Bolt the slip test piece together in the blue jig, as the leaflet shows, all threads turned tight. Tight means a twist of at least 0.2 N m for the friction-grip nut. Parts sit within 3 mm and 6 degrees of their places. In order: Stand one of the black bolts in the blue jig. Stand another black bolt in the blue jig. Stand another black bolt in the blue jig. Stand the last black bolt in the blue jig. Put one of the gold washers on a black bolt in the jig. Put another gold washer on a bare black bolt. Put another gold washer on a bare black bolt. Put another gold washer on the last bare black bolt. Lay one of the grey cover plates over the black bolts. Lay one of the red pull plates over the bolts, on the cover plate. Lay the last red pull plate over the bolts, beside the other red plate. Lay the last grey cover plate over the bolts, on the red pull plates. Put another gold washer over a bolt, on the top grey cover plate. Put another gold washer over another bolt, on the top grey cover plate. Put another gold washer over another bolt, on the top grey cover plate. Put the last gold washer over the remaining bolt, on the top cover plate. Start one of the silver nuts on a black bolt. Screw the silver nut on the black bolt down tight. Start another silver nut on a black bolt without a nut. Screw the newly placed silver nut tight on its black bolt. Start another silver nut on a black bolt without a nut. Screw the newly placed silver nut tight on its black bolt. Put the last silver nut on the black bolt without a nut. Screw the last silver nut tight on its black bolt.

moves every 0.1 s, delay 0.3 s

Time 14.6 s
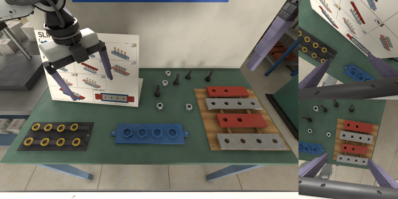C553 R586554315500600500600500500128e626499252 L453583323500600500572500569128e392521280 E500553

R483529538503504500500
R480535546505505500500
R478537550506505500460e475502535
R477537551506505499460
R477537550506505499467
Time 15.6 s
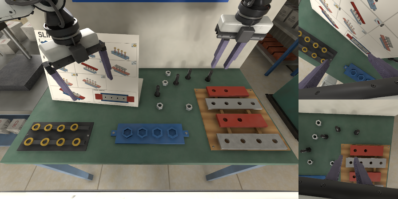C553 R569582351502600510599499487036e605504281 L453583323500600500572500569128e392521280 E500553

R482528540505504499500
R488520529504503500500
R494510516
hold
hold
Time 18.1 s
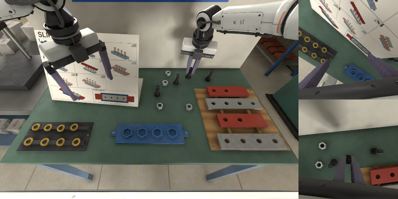C553 R552608370506598520597500474014e583520296 L453583323500600500572500569128e391521279 E500553

R477500439499504500500e512491492
R477500439499505500500
R477500440499505500500
R477500440499505500500
R477500440499505500500
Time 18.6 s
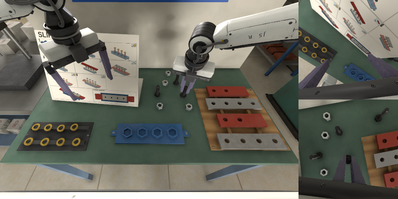C553 R540608338507598520594500466014e593510290 L453583323500600500572500569128e391521280 E500553

R479500443499504500500e483489503
R481500449499504500500e480490504
R486503464e483495504
R492507479499502500500
R497506492
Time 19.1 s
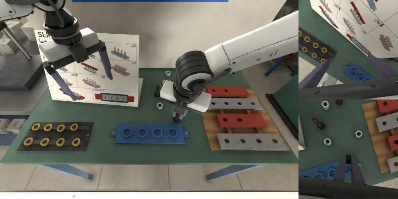C553 R530608310509598519591500458014e589504290 L453583323500600500572500569128e391521279 E500553

R499502498 L500500500
hold
hold
R499504500
R499509499
R500510499
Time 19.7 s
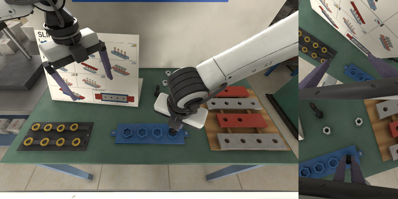C553 R526610299509598518589500455014e583504291 L453583323500600500572500569128e391521279 E500553

R500509500500500500517
R500506500
hold
hold
hold
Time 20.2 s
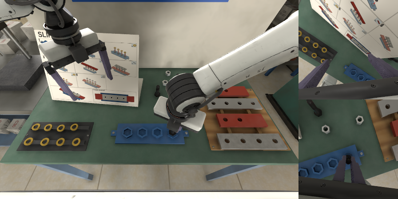C553 R525614299509598518589500455014e582506293 L453583323500600500572500569128e391521279 E500553

hold
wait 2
R499490500
R500480501500500500504 L502499501499500500460
R505473502 L513496505500500500460
R513473505499500501500 L526492511500500500460
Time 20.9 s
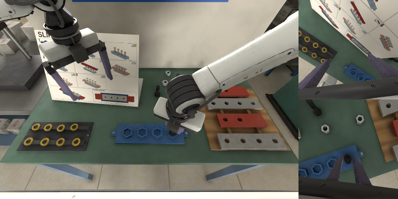C553 R525614298509598518589500455031e582507293 L453583323500600500572500569128e391521279 E500553

R527481511497500502500 L540488517
R542491518495501502500e548501477 L548485521500500500460
R551496523495501502500 L550485521500500500460
R554497524495501502500 L545486519501500500460
R556497524495501502500e546522471 L535493515501500500471
